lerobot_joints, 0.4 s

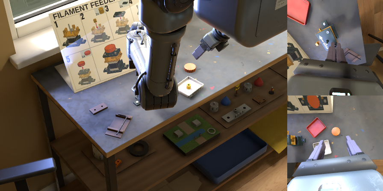R joints 13 52 -69 108 2 -52 -109, 389 -216 125, 53 5 -85, 9 -100 0, 67. L joints 6 -1 -27 80 -18 -85 100, 406 48 91, 0 1 -100, -82 57 1, 7. Torso joints 713. Base. Camera -629 799 1148, 61 -44 -66, -60 -80 -2
{"right_j1.pos": 13.1, "right_j2.pos": 51.6, "right_j3.pos": -68.5, "right_j4.pos": 108.3, "right_j5.pos": 2.0, "right_j6.pos": -51.7, "right_j7.pos": -109.2, "right_grip.pos": 72, "left_j1.pos": 5.7, "left_j2.pos": -1.0, "left_j3.pos": -26.8, "left_j4.pos": 79.8, "left_j5.pos": -18.1, "left_j6.pos": -85.4, "left_j7.pos": 100.3, "left_grip.pos": 7, "t1.pos": 712.7, "forward.pos": 0.0, "left.pos": 0.0, "turn_left.pos": 0.0}

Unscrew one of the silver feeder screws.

{"right_j1.pos": 13.1, "right_j2.pos": 51.6, "right_j3.pos": -68.5, "right_j4.pos": 108.4, "right_j5.pos": 2.0, "right_j6.pos": -51.7, "right_j7.pos": -109.2, "right_grip.pos": 72, "left_j1.pos": 4.7, "left_j2.pos": -1.6, "left_j3.pos": -28.1, "left_j4.pos": 80.3, "left_j5.pos": -6.1, "left_j6.pos": -85.2, "left_j7.pos": 111.9, "left_grip.pos": 23, "t1.pos": 712.6, "forward.pos": -0.1, "left.pos": 0.1, "turn_left.pos": 0.0}
